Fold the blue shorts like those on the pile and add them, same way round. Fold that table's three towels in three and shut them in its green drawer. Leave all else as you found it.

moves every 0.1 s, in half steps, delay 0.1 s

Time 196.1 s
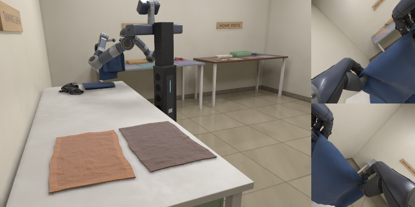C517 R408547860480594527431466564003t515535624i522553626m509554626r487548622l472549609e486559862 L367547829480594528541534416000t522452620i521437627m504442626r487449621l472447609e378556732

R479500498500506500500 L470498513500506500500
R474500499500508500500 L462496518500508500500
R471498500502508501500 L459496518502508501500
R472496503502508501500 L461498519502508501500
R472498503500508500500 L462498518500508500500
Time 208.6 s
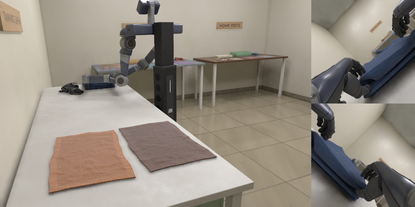C517 R393609804477574563457434562037t515521625i521573625m504573625r487573621l473575610e468573812 L344609786476574563509566426037t515479624i521428625m504427625r488427622l472425609e431593724

R515484474497500501500 L517484475498500499500
R514478478496500499500 L516478479495500497500
R513470480494500498500 L515472481493500496500
R514466483494500498500 L515466481494500498500
R513464487494500498500 L513464484494500498500
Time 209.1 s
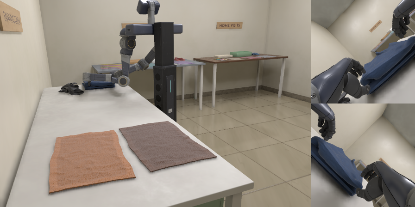C517 R396603798477577560457437564036t515521625i521573625m504573625r487573621l473575610e468572811 L347603779477577560511563423037t515479624i521428625m504427625r488427622l472425609e433593724

R513464492492500497500 L512462489494500498500
R512464493493500496500 L510462492492500497500
R510464492492500497500e505504496 L511464495492500497500
R511464495492500497500e516516487 L511464498492500497500
R511464498492500497500e519520482 L511464498492500497500
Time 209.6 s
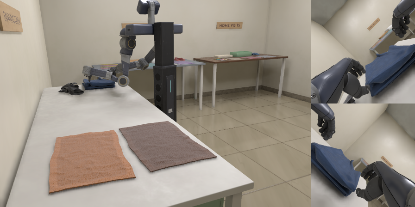C517 R399594795480582554455443569036t515521625i521573625m504573625r487573621l473575610e469573811 L350594777479581555512558419037t515479624i521428625m504427625r488427622l472425609e432593723

R511464498492500497500e518518481 L511462498492502497500
R510462499492500497500e513514480 L510462499492502497500
R509464501494500498500e511510481 L509462501492500497500
R507470500496500499500e507506483 L509468501494500498500
R507478500496500499500e504504486 L507476500497500498500
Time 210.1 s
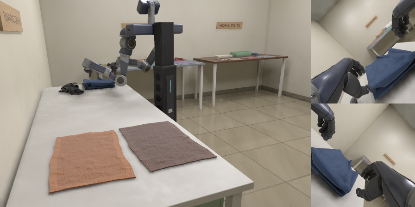C517 R401584795482586548453450573036t515521625i521573625m504573625r487573621l473575610e472577806 L352584776482586548513551415037t515479624i521428625m504427625r488427622l472425609e427591719

R506488502e501502491 L504488501498500499500
hold
R502498501
hold
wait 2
B500499502
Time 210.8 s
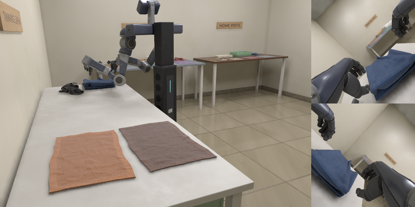C517 R401582795482587547453451573036t515521625i521573625m504573625r487573621l473575610e473577805 L352582776482586547514550414037t515479624i521428625m504427625r488427622l472425609e426591718

B501498508
B502496517
B504493526
B505490535
B506488543
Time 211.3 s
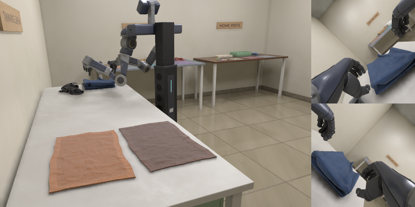C517 R400582790479587545448451570036t515521625i521573625m504573625r487573621l473575610e470578807 L352582768479586546520550416037t515479624i521428625m504427625r488427622l472425609e430591716

B507486550
B509484557
L503498500 B510483563
B510482568
B511481573
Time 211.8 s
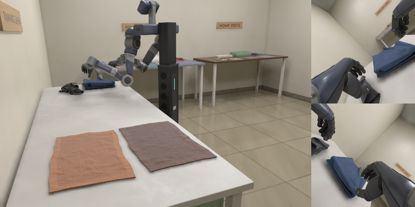C517 R397582778469587539433451556036t515521625i521573625m504573625r487573621l473575610e463577809 L356582746469586540539550422037t515479624i521428625m504427625r488427622l472425609e444591712

B512480576
B512479579
B512479580
B513478581
B513478580
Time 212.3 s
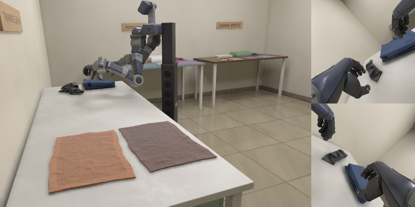C517 R399582760459587528420451534036t515521625i521573625m504573625r487573621l473575610e452577810 L370582717458586529560550437037t515479624i521428625m504427625r488427622l472425609e463591711

B512479579
B511480576
B511481572
B510482568
B509483563
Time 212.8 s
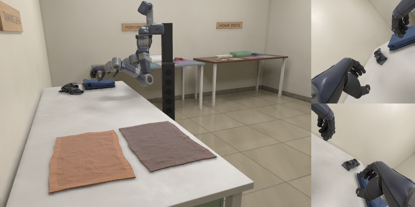C517 R405582745452587516414451510036t515521625i521573625m504573625r487573621l473575610e442577808 L389582695452586516575550457037t515479624i521428625m504427625r488427622l472425609e480591716

B508485557
B508487550
B506488542
B505490534
B504493526
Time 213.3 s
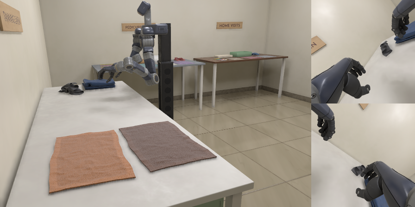C517 R411582737450587507413451494036t515521625i521573625m504573625r487573621l473575610e436577805 L404582685450586507582550471037t515479624i521428625m504427625r488427622l472425609e490591722

B503496517
B501498508
hold
hold
hold
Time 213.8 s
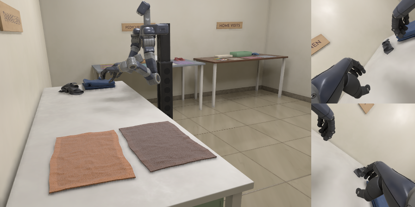C517 R413582735450587505413451491036t515521625i521573625m504573625r487573621l473575610e435577804 L407582683450586505583550474037t515479624i521428625m504427625r488427622l472425609e492591723

hold
hold
hold
R488492517500496500500t500499500i500501500m500501500r500501500l500501500e500514518 L500498504498502498500t500502500i500497500m500498500r500497500l500498500
R474486533498490500500t500493500i500507500m500507500r500507500l500507500e501530540 L495498507499504496500t500503500l500497500
R455482551496484500500e504542565 L490498513499506494500
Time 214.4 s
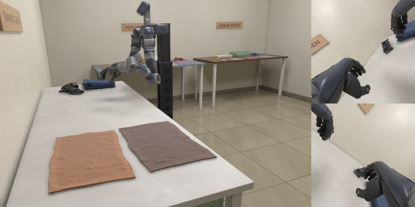C517 R410581738450587503414451488040t515520625i521574625m504574625r487575621l473577610e435581808 L407582684451587506583548472040t515480624i521426625m504426625r488425622l472423609e492590721

R440478563496482500500e500544579 L486498514497506492500
R435480567496480500500 L484498516497508492500
R436484563498480500500 L481500520497508492500
R434486558498480500500 L479500520497508492500
R435488556496478501500 L475500521497508492500
